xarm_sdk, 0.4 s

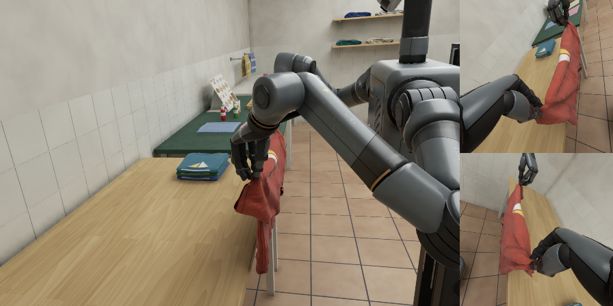R 425 -127 290, -1 1 -100, 55 83 0, 0, tips 16 41 124, 24 55 125, 6 53 125, -13 47 121. L 422 268 288, 1 -1 -100, -70 71 -1, 0, tips 15 -41 124, 24 -52 125, 6 -53 125, -13 -48 121. Base. Camera 296 971 586, 24 -91 -33, -97 -23 -7
right.set_servo_cartesian([424.6, -127.0, 289.6, 179.9, -0.4, 146.4])
right.set_gripper_position(0)
right.move_thumb(16.1, 41.4, 123.6)
right.move_index(24.2, 55.3, 124.9)
right.move_middle(5.6, 53.1, 125.3)
right.move_ring(-12.6, 47.3, 120.6)
left.set_servo_cartesian([421.9, 267.9, 288.4, -179.3, -0.2, -135.6])
left.set_gripper_position(0)
left.move_thumb(14.5, -41.4, 123.9)
left.move_index(23.9, -52.1, 125.4)
left.move_middle(5.6, -52.8, 125.1)
left.move_ring(-12.6, -48.0, 121.3)
base.move(0.0, 0.0, 0.0)

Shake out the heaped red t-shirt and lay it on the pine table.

right.set_servo_cartesian([424.1, -127.1, 268.5, 180.1, 0.1, 146.1])
right.move_thumb(21.8, 77.1, 104.1)
right.move_index(22.3, 34.3, 114.7)
right.move_middle(5.6, 40.4, 118.3)
right.move_ring(-12.2, 48.0, 120.5)
left.set_servo_cartesian([420.8, 268.5, 266.8, -179.7, -0.3, -135.6])
left.move_thumb(22.2, -78.8, 103.8)
left.move_index(22.0, -28.1, 113.7)
left.move_middle(5.6, -40.9, 118.3)
left.move_ring(-12.2, -48.0, 121.4)
base.move(-0.1, 0.0, 0.0)
